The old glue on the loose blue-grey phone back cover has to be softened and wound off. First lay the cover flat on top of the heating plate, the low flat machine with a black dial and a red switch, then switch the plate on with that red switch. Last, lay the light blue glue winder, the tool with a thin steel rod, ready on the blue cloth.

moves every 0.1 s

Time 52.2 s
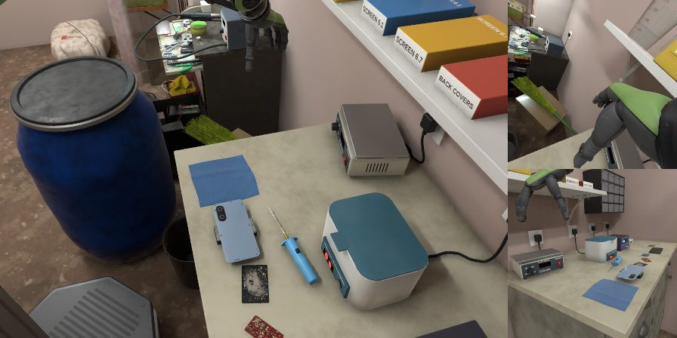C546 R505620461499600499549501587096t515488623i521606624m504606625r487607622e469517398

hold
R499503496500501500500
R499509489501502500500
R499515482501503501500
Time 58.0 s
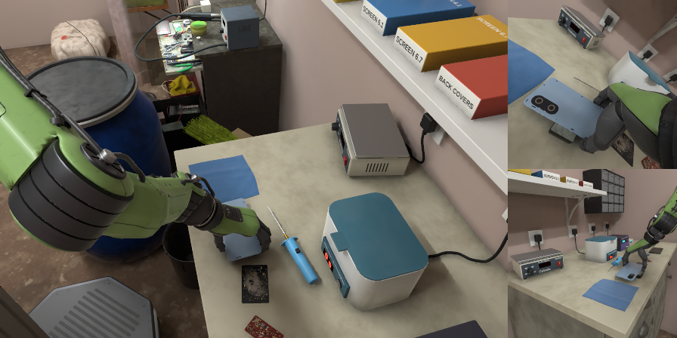C546 R492679370498600498597503526058t515510624i521586625m504582624r487587622e455576315

Rr500497500
Rt502517499r500497500
hold
hold
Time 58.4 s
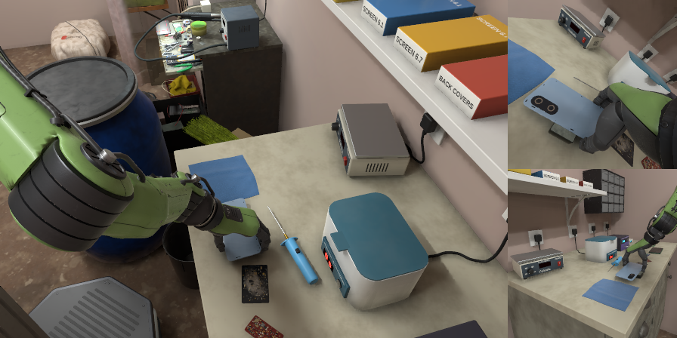C546 R492679370498600498597503525057t515510624i522584625m504579625r487585622e455576315

hold
R500497500
R501494500
R501492500499500500500
R500491501498501501500t501518498i499488500m500499500r500498500
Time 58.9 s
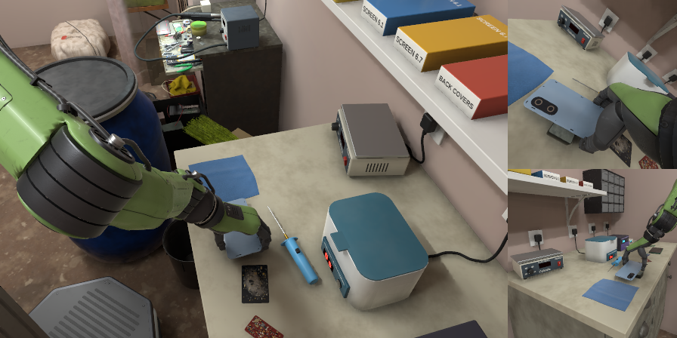C546 R493678369498600498597503525057t515510624i522585625m504579625r487584622e458572318

R499491500498501500500
R500492500498501500500
R500493501498501500500
R500494501498501499500
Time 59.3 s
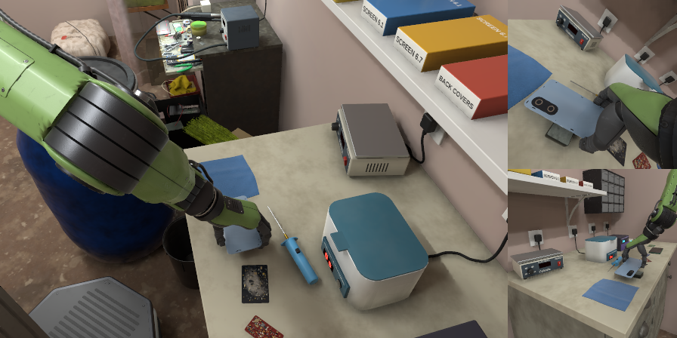C546 R493674370497600495597504524057t515510624i521585625m504579625r487583622e466564325

hold
hold
R499499499
hold
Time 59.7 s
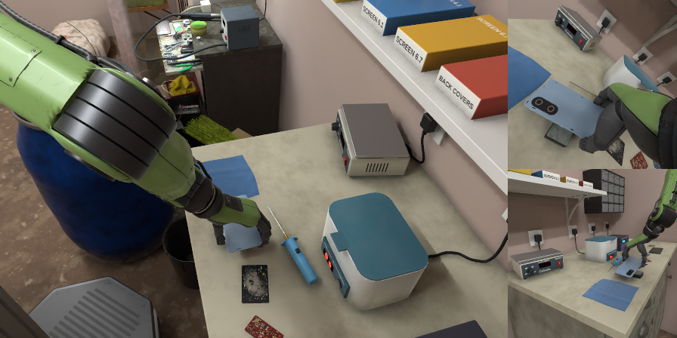C546 R493673370498600494597503523057t515510624i521585625m504579625r487583622e467563326

hold
R499500500501502499500
R499499500502505498500
R501498502504507496500
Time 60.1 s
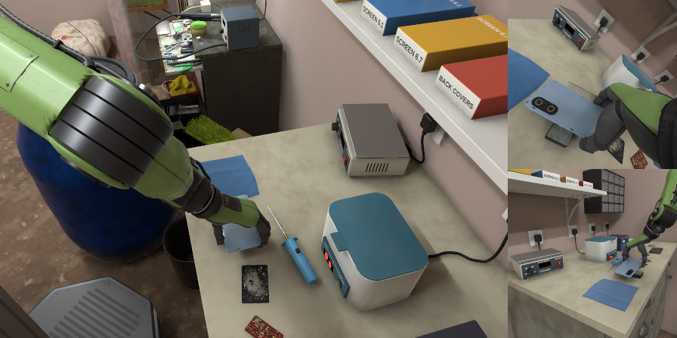C546 R493673370499600495598502520057t515510624i521585625m504579625r487583622e465564324

R505497507505509495500
R510495514506511493500
R516493521506512492500
R524489529506514491500
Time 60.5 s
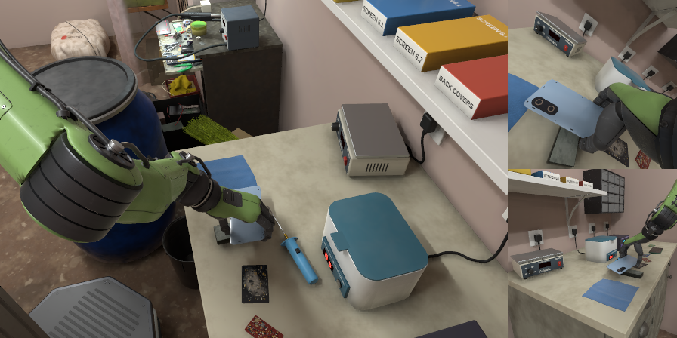C546 R497671375508600502600492505057t515510624i521585625m504579625r487583622e456578317

R531485536505514491500
R536479538503514492500
R538475536501513493500
R539471533500512495500
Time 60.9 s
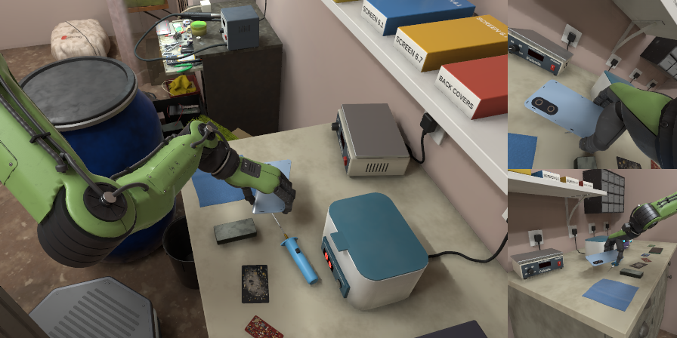C546 R511664390520598504597481484057t515510624i521585625m504579625r487583622e450600326

R538468530500511497500
R538466527500510498500
R537466523499509499500
R534467519499507500500
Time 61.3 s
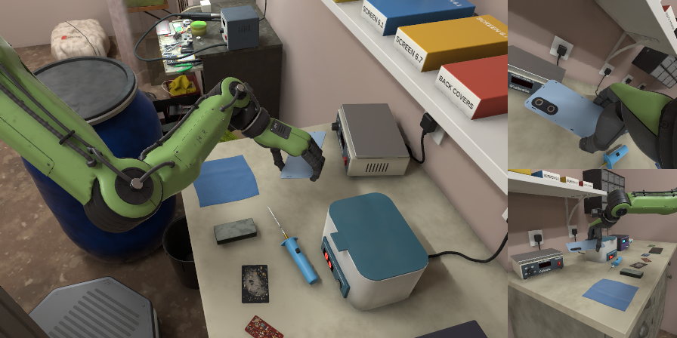C546 R525652400523597501593479471057t515510624i521585625m504579625r487583622e454608344

R531468516500505501500
R528469513500504501500
R524470511500503501500
R521473509501502501500
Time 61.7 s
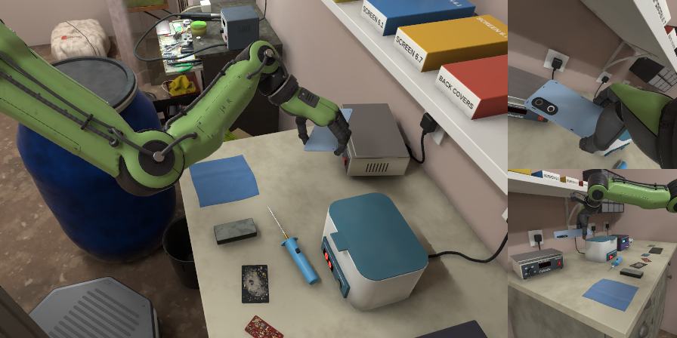C546 R537640407520598498591480465057t515510624i521585625m504579625r487583622e460606358

R518477508
R515480506501501501500
R512483504
R507489503
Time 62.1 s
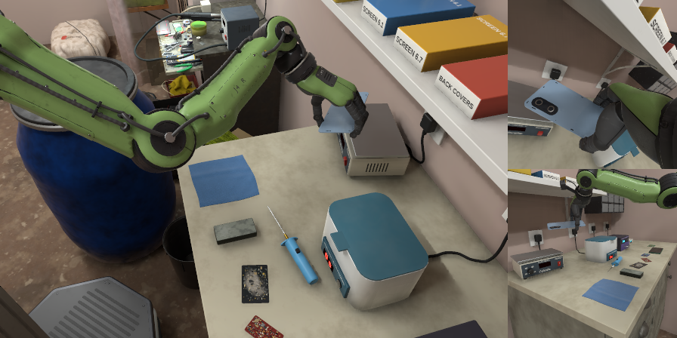C546 R545630411518598499591483462057t515510624i521585625m504579625r487583622e464602366

hold
hold
hold
hold
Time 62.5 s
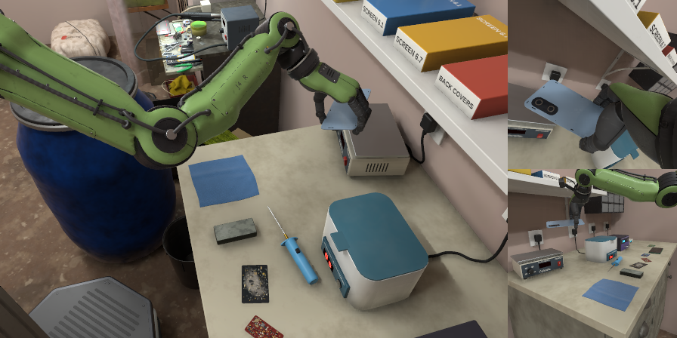C546 R546629411518598499591483463057t515510624i521585625m504579625r487583622e465602366

R500504500e500504500
R500511500e500512500
R499520500e500520500
R500525500e499524500
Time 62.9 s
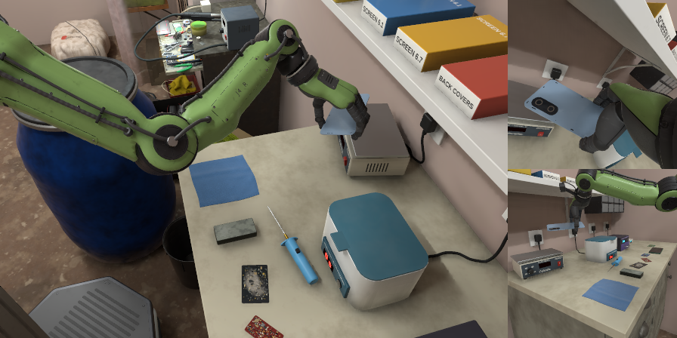C546 R545633411518598499591483463057t515510624i521585625m504579625r487583622e465607366

R500529500t502518498i499487500m500498499r500498500e499525500
R500528501e499525500
R499525501e499524500
R500523501e500523500
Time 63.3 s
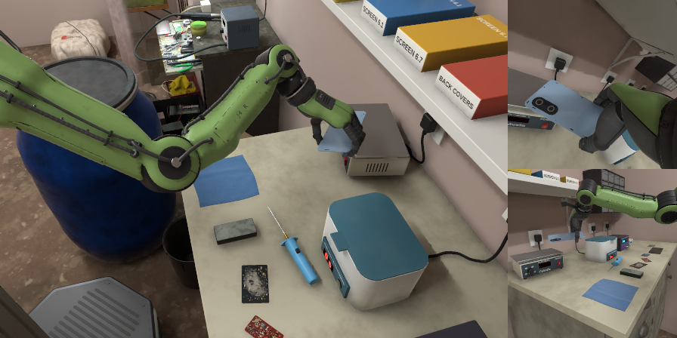C546 R545645411518598499591483463056t516510624i521585625m504578624r487583622e464617366

R500522500e500523500
R500520500e501522501
R500515501e501519501
hold
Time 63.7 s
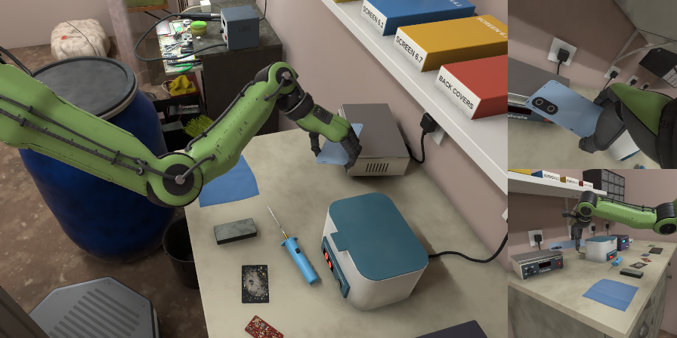C546 R546654411518598499591483463056t516510624i521585625m504578624r487583622e465627366

hold
hold
hold
hold
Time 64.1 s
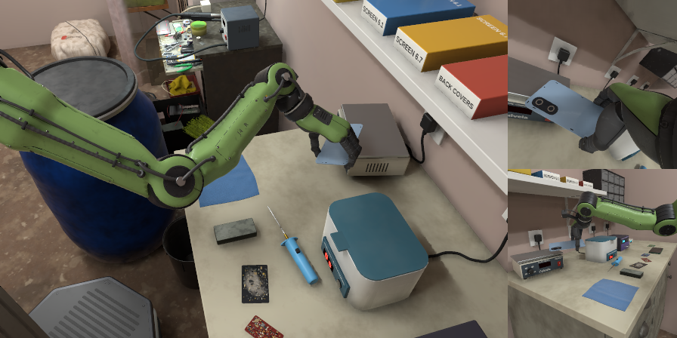C546 R546653411519598499591483463056t516510624i521585625m504578624r487583622e465627366

R505501505501500502500
R510501509502499503500
R515501514502498504500
R518501517502497505500
